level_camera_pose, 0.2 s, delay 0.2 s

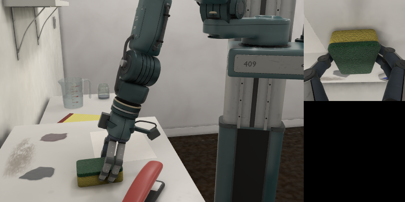R -102 334 608, -34 94 -9, 24 0 -97, 62, tips 0 -38 122, 10 39 123, -10 38 123. Camera 358, 0 29 96, 100 0 0
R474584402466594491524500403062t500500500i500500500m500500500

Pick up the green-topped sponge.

R474584402466594491524500403040t500507500i500490500m500490500
